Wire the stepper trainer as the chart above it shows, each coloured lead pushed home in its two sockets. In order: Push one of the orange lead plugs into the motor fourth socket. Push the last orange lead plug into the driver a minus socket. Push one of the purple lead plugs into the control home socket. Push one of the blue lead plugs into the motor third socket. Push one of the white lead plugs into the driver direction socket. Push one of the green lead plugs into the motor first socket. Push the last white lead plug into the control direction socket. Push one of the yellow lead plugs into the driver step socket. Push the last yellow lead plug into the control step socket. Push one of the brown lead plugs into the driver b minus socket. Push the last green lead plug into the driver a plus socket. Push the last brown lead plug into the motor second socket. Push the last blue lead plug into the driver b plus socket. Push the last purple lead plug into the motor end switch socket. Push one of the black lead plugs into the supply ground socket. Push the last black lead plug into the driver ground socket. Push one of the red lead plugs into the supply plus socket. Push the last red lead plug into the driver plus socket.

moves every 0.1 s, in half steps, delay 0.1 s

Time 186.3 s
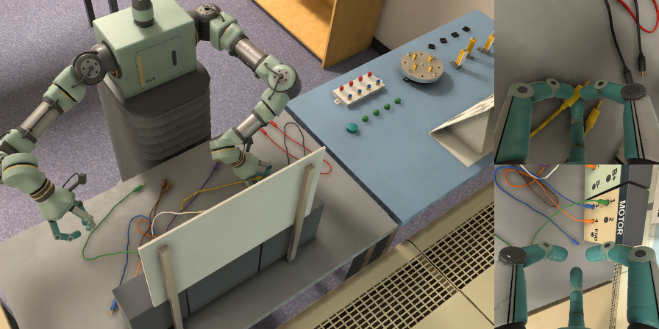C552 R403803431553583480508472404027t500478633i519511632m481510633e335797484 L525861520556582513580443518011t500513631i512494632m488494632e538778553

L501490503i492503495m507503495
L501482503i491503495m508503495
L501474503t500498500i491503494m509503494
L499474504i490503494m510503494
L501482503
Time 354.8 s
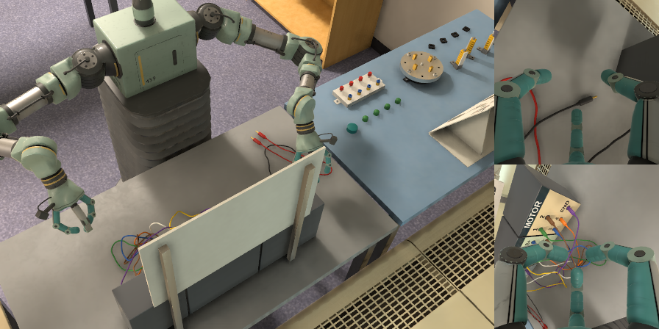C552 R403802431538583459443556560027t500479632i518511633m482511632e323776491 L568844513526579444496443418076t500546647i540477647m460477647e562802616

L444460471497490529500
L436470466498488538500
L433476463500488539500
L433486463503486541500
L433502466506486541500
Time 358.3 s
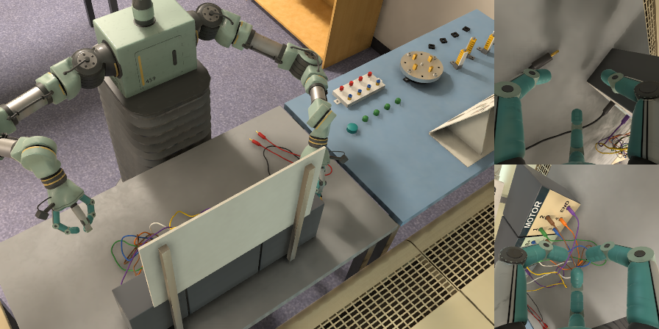C552 R402802431538583459443556560027t500479632i518511633m482511632e323776491 L564846500493586449537455419076t500546647i540476647m460477647e560801600

hold
L502494504t500499500m501500500
L518476512497500493500t500492493i492505491m508504491
L538458522494500484500t500488489i490506488m511506488
L561454532493500475500t500488487i489507487m511506488
L570472536493500471500t500490492i490506493m510505493
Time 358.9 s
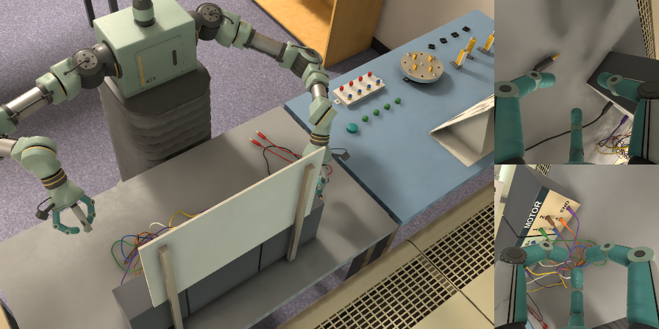C552 R402802431538583459443556560027t500479632i518511633m482511632e323776491 L568842502498585447534451420054t500535638i531482638m470483637e562799604

L554516530494500469500i491505497m508505497
L529560518495500472500i496502499m503502499
L505576506498500479500t500497500i497502500m503502500
L499566502t500502502i499501500m501501500
L499538502t500501500i493504497m507504497
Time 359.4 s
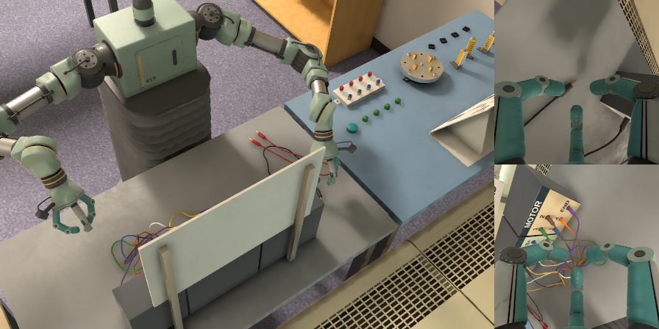C552 R403802431538583459443556560027t500479632i518511633m482511632e323776491 L577848506514582445524443421036t500527633i522487633m478487633e561803609

L499516502t500496499i499501500m501501500
Lt500494497i497502498m503502498
Lt500496499i500500501m500500501
Li498501500m502501500
Lt500497499i494503498m506503498
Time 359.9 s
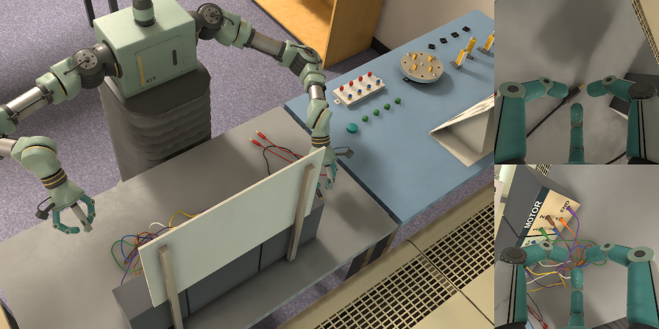C552 R402802431538583459443556560027t500479632i518511633m482511632e323776491 L577853506516582445523443421027t500523632i518490631m482490631e560805609

Lt500499500i499500500m501500500
Lt500499501i502499501m498499501
Li504498502
hold
hold
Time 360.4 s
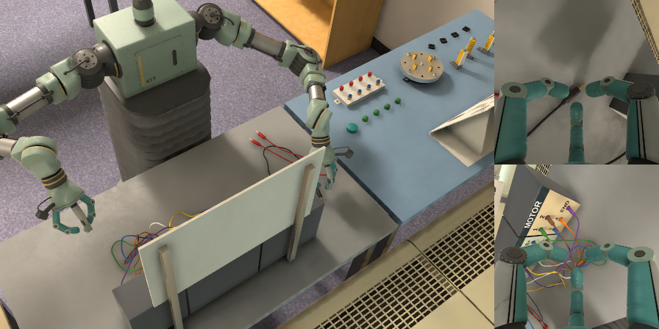C552 R402802431538583459443556560027t500479632i518511633m482511632e323776491 L577853506516582445523443421025t500521633i517490632m483490632e560805609

L489506498500502500500
L481516492501504498500
L478528490
L484532491
L491532496498502499500
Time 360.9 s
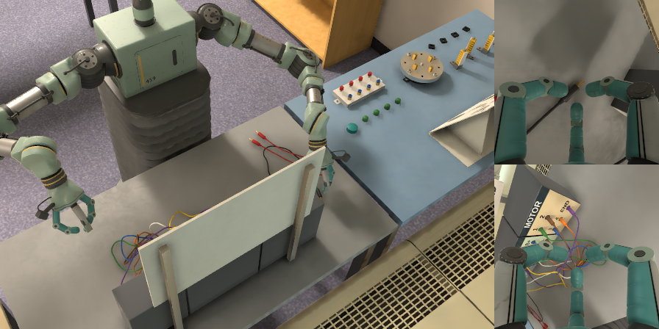C552 R402802431538583459443556560027t500479632i518511633m482511632e323776491 L574857504515582445521443421026t500521633i518489633m482490632e559808607

L494526501
hold
L501504503500500500500
hold
Lm500499501
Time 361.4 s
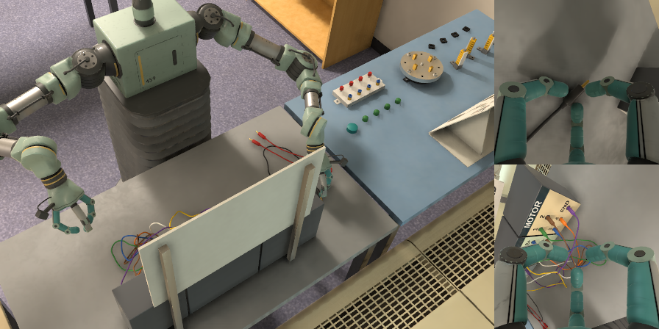C552 R402802431539583459443556560027t500479632i518511633m482511632e323776491 L573860504515582444521442421026t500521633i518490632m482490632e558810607

Li500499500
Lt500495500i496501500m503501501
Li496502500m504502500
Lt500495500i496502500m505502500
L501500503t500496500i496502500m505502500
Lt500496500i496502500m505502500
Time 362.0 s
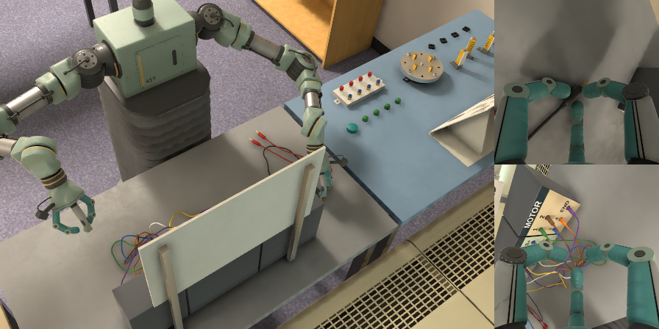C552 R402802431538583459443556560027t500479632i518511633m482511632e323776490 L573861504515582445521443421018t500516633i515492632m485492633e558810607

Lt500496500i496502500m505502500
Lt500500499i499500499m501500499
Lt500498498i496502497m504502497
Lt500498498i495502496m505502496
Lt500497499
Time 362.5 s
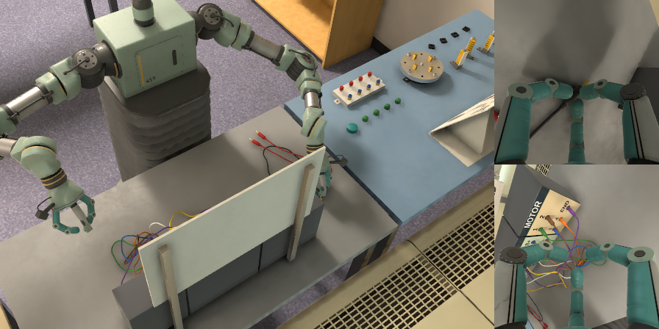C552 R402802431538583459443556560027t500479632i518511633m482511632e323776491 L573861504515582445521443421011t500513632i513493632m488494633e558810607

Li494503496m507503496
Li493503496m508503495
Lt500497499i492503495
L499494502i491503495m509504494
L499486502t500497499i490504494m510504493
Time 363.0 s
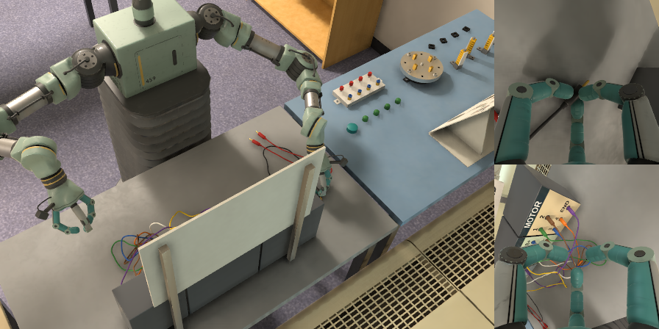C552 R402802431538583459443556560027t500479632i518511633m482511632e323776491 L573861504515582445521443421010t500512631i513494632m488494633e558810607

L499478502
L501470503i490504493m511504492
L501476503
Li489503493m511503492
Lt500499500
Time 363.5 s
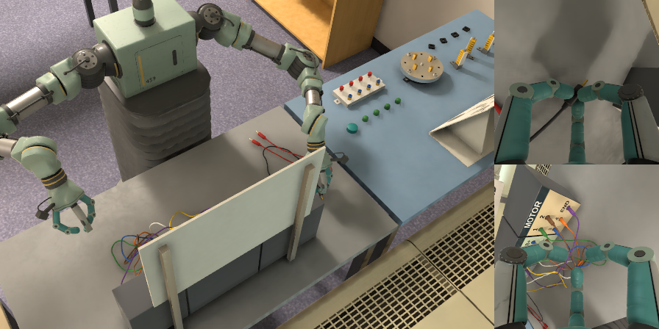C552 R402802431538583459443556560027t500479632i518511633m482511632e323776491 L573857504515582445521443421008t500510630i512494632m488495633e559808607

hold
hold
hold
L499474502m512502492
L494448501498498499500t500498500i487504491m514503491
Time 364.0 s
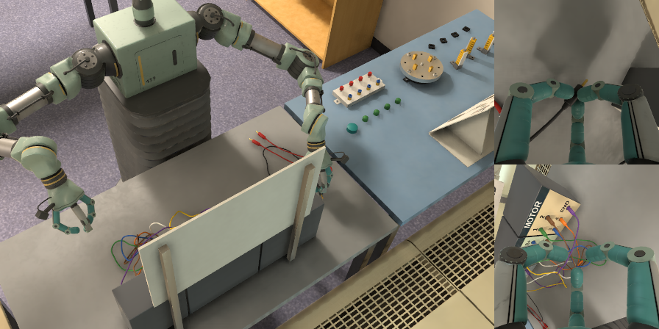C552 R402802431538583459443556560027t500479632i518511633m482511632e323776491 L573857504515582445521443421008t500510630i512494632m488495632e559808607

L481418492497496501500i486504490m514503490
L462402481496494499500e507470473
L447392471496492499500e504468459
L435392467496492499500
L425394468496492499500i486504490
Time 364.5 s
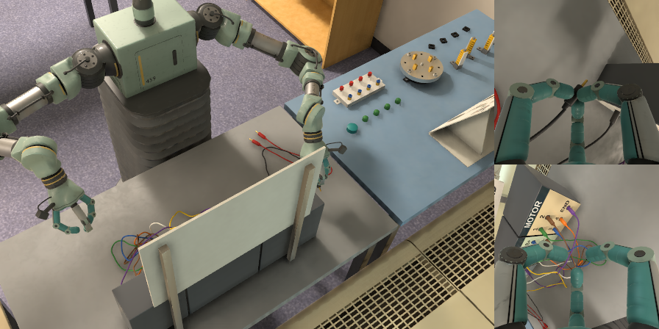C552 R402802431538583459443556560027t500479632i518511633m482511632e323776491 L567838500518580443524441423008t500510630i512494632m489495632e561800602

L416402474494492498500m514503490
L401416485495490497500i486504489
L389434496495490497500t500499501i485504489m515503490
L377452502496490499500
L372468502496492499500t500500501m514502490
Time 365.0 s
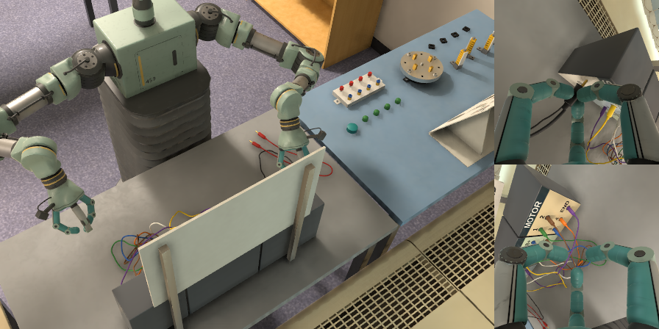C552 R402802431538583459443556560027t500479632i518511633m482511632e323776491 L548820495523578442527437427007t500509630i512494632m489495632e560793592

L371480493496492499500
L372488482496492499500
L372492470496490499500i485503489m515502490e444484391
L375494460494490498500e432486387
L378498452495490497500e420484384
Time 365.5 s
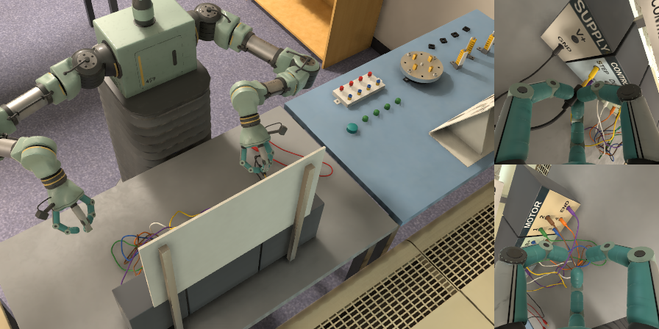C552 R402802431538583459443556560027t500479632i518511633m482511632e323776491 L520816492527575440531434431008t500510631i512494632m489495632e553787574

L383502444495492497500t500500501e411488390
L394512432497492498500e403498397
L409518418496492499500e399516411
L433536407494490498500t500500501e404536429
L457554404494492498500
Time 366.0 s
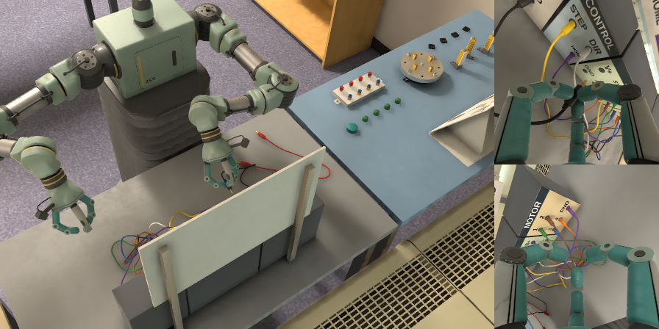C552 R402803431538583459443556560027t500479632i518511633m482511632e323776490 L495818477533573440534432436008t500510631i512494632m489495632e534785550

L490580416494492498500
L515594433494492498500t500500501
L527600453494492498500m515502490
L525598471495494497500
L517582485t500494495i488506492m512506492
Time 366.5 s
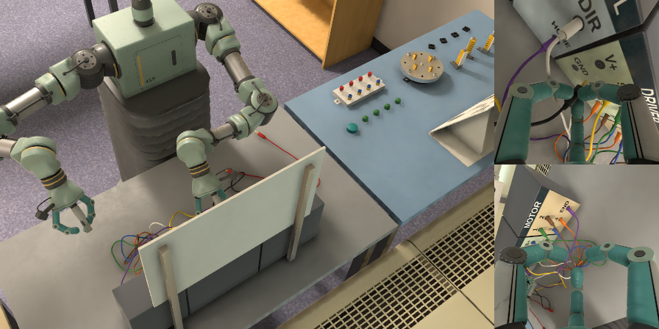C552 R402803431538583459443556560027t500479632i518511633m482511632e323776490 L493837458539570440538429441008t500510632i512494632m489495632e519800543

L510564492
L505536496
Lt500495497
hold
L502498504
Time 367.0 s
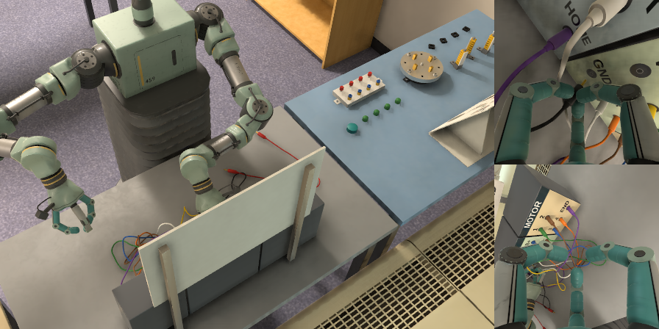C552 R402802431538583459443556560027t500479632i518511633m482511632e323776490 L494848456540569440538428442006t500508629i513494633m489496633e517804544

hold
hold
L504496501m512505492
L507492497t500497500
L509490494i488505492
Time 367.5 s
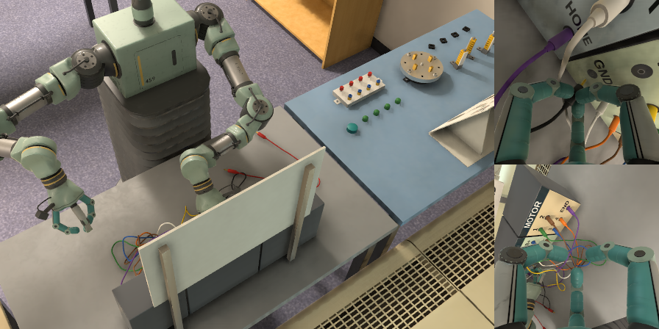C552 R402802431538583459443556560027t500479632i518511633m482511632e323776490 L494848456540569440538428442006t500507629i513494633m489496633e518804544

L509490494
L507492497m512504492
Lt500498500i489505493m511503493
L503496502t500499500
Li490505494m510502494
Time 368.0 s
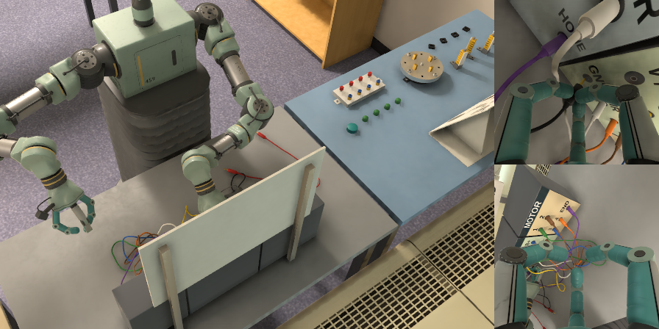C552 R402802431538583459443556560027t500479632i518511633m482511632e323776490 L496847454540569440538428442006t500507629i513494634m488497633e518803544

Li491504494
Lt500500501i492504495m509501495
L499496502i492503495m508501496
L497496501t500501501
L498494499
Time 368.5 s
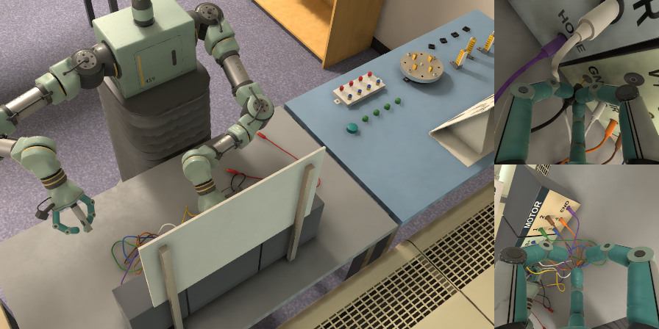C552 R402802431538583459443556560027t500479632i518511633m482511632e323776490 L496847454540569440538428442006t500507630i513494634m488497634e518803544

L501496498i493503496m507501496
L502496497
L504498498i493502496
L504498498496500499500
L506498499496502499500
